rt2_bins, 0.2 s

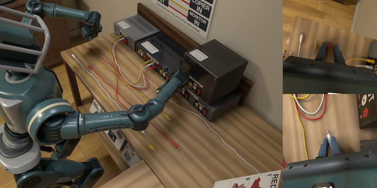R 611 -185 15, -3 50 -86, 100 7 0, 11. L 500 359 99, 1 50 -87, 100 1 1, 23. Base. Camera -39 -844 993, 42 53 -73, 80 -60 2

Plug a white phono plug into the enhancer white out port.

0 128 128 128 128 128 128 255 128 128 128 128 128 128 202 128 128 128
